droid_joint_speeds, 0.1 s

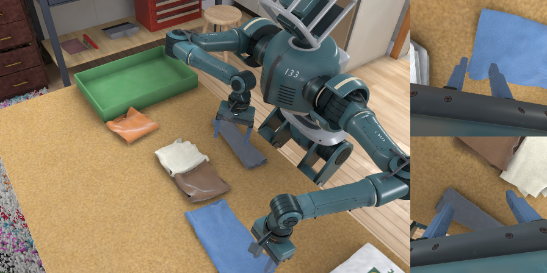R joints 100 9 -87 115 -89 91 59, 323 40 123, 16 3 -99, 73 -68 10, 90. L joints 111 72 -116 94 -86 75 21, 477 431 68, 16 -2 -99, 0 -100 2, 37. Torso joints 278. Base. Camera 871 787 999, -37 -62 -69, -86 51 1

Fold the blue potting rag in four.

[-0.03, 0.22, 0.08, 0.28, 0.18, 0.05, -0.57, 0.18, -0.08, -0.18, 0.01, -0.27, 0.17, 0.08, -0.11, 0.66, 0.000, 0.000, 0.000, 0.00]
